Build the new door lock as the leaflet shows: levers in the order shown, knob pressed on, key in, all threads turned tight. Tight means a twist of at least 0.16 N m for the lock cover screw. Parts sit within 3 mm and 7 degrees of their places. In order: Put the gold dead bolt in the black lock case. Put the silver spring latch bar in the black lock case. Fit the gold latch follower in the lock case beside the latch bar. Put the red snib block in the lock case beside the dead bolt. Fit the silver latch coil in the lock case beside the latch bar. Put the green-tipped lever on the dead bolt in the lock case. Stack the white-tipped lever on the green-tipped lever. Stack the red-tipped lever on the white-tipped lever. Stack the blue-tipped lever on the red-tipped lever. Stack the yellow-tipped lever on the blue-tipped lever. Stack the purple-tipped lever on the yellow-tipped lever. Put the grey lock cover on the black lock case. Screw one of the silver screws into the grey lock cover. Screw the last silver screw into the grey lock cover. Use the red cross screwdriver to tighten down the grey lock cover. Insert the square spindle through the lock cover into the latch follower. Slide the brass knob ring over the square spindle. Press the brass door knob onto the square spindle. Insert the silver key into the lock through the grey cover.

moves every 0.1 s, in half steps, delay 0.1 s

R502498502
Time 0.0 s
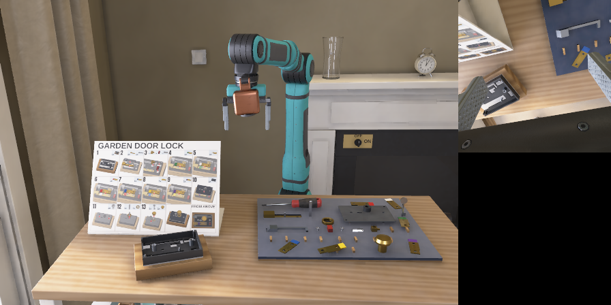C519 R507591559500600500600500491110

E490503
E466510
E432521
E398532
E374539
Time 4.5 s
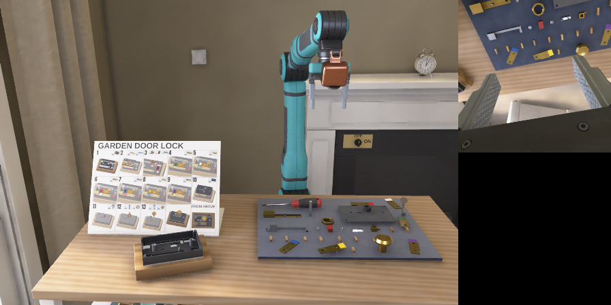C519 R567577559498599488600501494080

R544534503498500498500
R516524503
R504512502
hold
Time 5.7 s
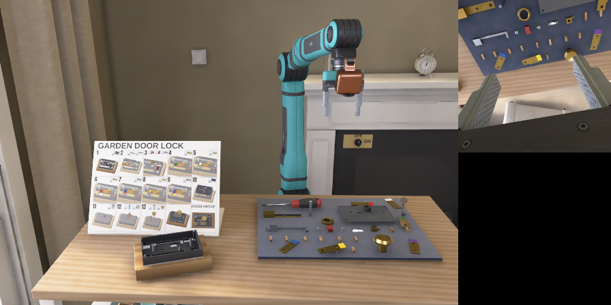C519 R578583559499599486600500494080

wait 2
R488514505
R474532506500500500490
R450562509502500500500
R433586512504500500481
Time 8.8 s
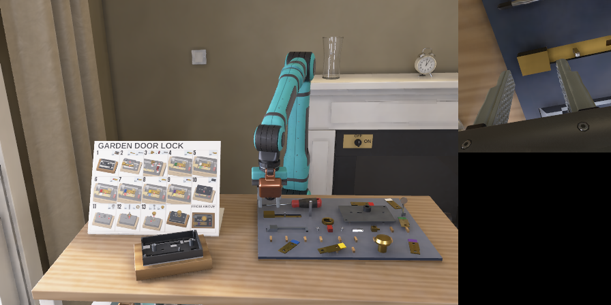C519 R525661568500600500600500494047

R500508502
R500520502
R500534502
R500538502500502500500
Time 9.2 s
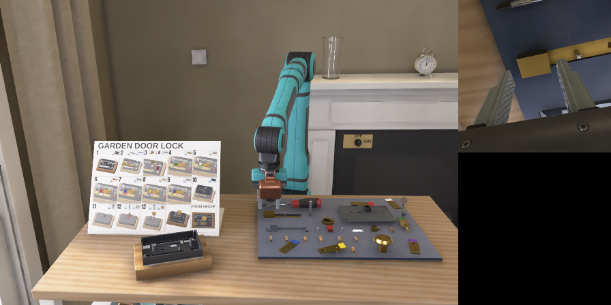C519 R525663568500600500600500494047

R500532502
R500522502
hold
R500504502500500500460
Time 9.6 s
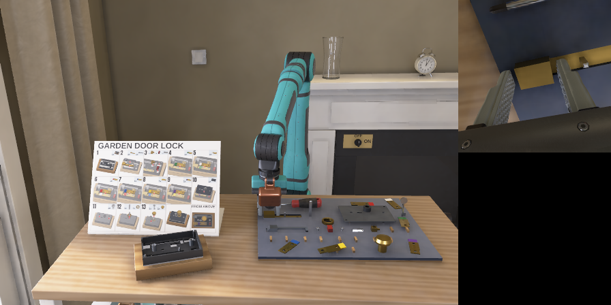C519 R525668568500600500600500493047

R500498502500500500460
R500498502500500500460
R502498502500500500490
R502496502500500500490
R502488502500500500490
R500472500
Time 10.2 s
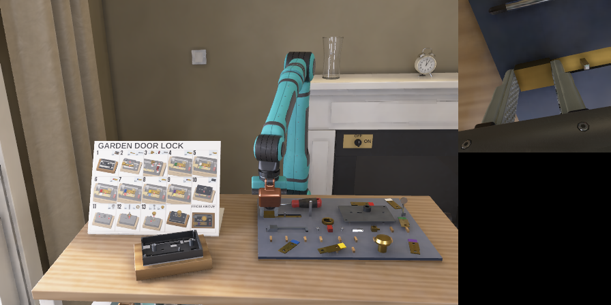C519 R525669568500600500600500493036

R498442498500498500500
R492412495
R473390480498494500500
R448388463500492500500
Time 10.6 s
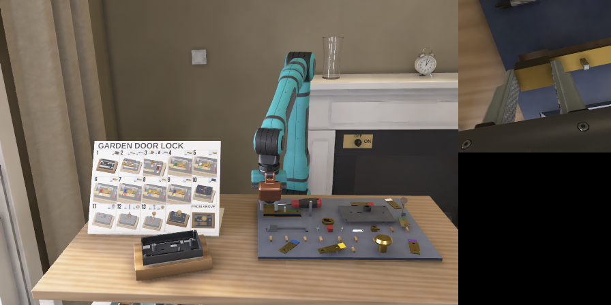C519 R524661568500600500600500494036

R418412439500490500500
R397444422500490500500
R383472411500490500500
R379488410500490500500
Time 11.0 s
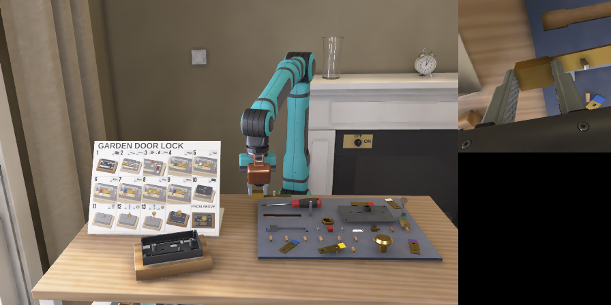C519 R513645559500600500600500499036

R376494408500488502500
R378498408500488502500
R377498408500488502500
R377498409500488502500
